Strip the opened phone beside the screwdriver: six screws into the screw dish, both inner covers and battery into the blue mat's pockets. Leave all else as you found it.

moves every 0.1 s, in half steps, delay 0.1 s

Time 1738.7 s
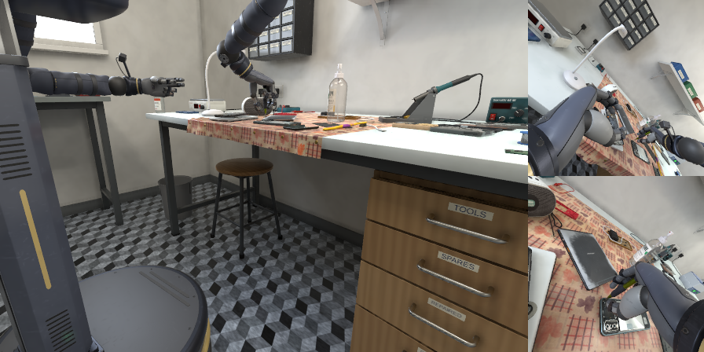C517 R499508502516598509591481537022t515528624i523566626m506566625r490541565l479539560e512430427 L414486527594500467467500406035t515478624i524428625m506428625r490460566l478461559e316483455

R498518499497542501500
hold
R500518496497504501500
hold
hold
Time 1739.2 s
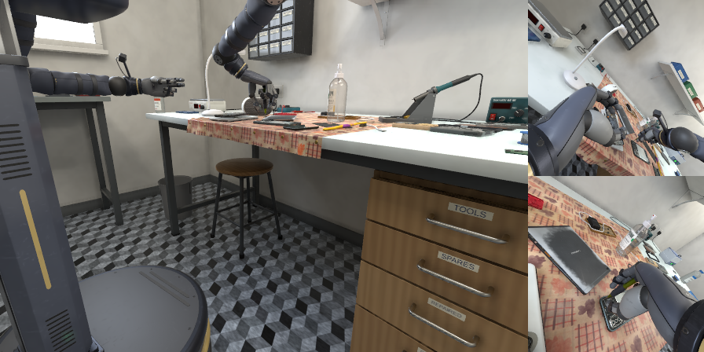C517 R499508502519598504597481514022t515528624i523566626m506566625r490540566l479539560e505435433 L414486527594500467467500406035t515478624i524428625m506428625r490460566l478461559e316483455

R501518498
hold
hold
hold
hold
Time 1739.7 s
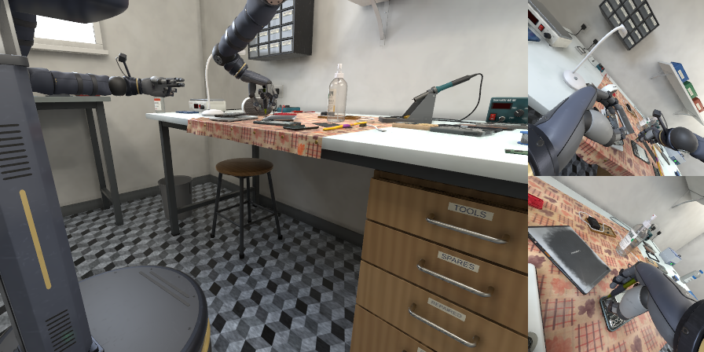C517 R499508502519598504597481514022t515528624i523566626m506566625r490540566l479539560e505435434 L414486527594500467467500406035t515478624i524428625m506428625r490460566l478461559e316483455

hold
hold
hold
hold
hold
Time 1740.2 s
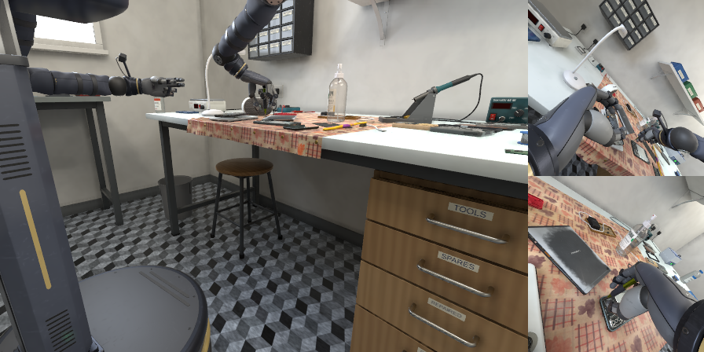C517 R499508502519598504597481514022t515528624i523566626m506566625r490540566l479539560e505435434 L414486527594500467467500406035t515478624i524428625m506428625r490460566l478461559e316483455

hold
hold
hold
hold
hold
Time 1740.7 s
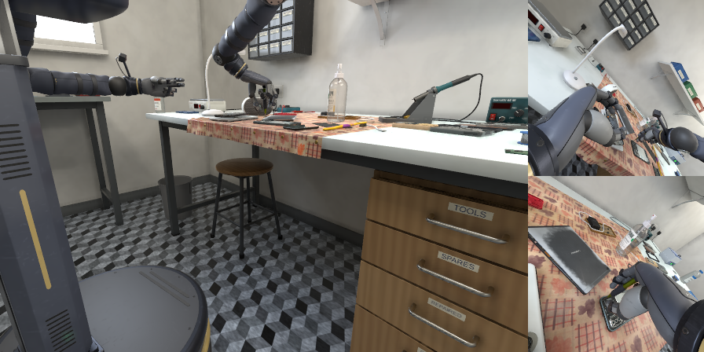C517 R499508502519598504597481514022t515528624i523566626m506566625r490540566l479539560e505435434 L414486527594500467467500406035t515478624i524428625m506428625r490460566l478461559e316483455

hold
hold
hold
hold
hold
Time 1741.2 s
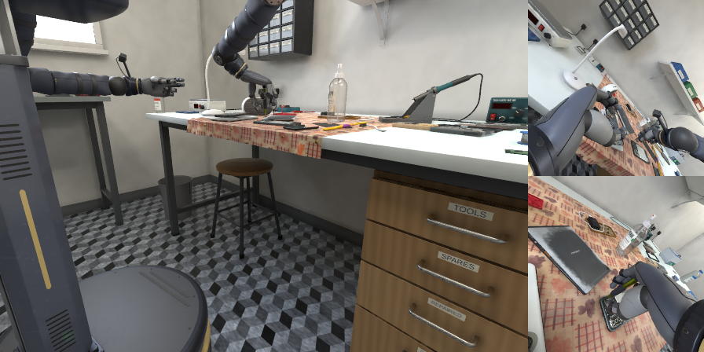C517 R499508502519598504597481514022t515528624i523566626m506566625r490540566l479539560e505435434 L414486527594500467467500406035t515478624i524428625m506428625r490460566l478461559e316483455

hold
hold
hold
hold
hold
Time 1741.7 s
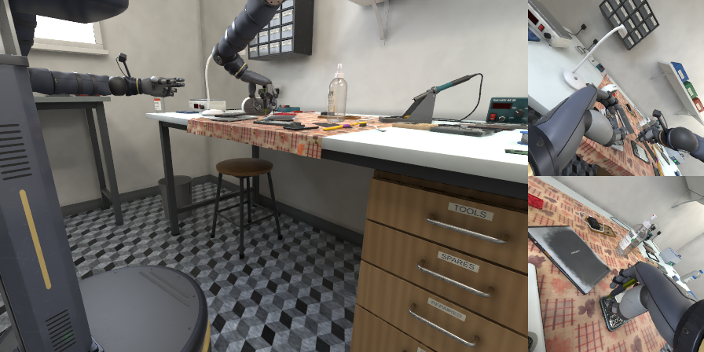C517 R499508502519598504597481514022t515528624i523566626m506566625r490540566l479539560e505435434 L414486527594500467467500406035t515478624i524428625m506428625r490460566l478461559e316483455

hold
Rt500504501i500494500m500496501
hold
Rt500504500i500494500m500496500
Rt500506500i500494500m500494500
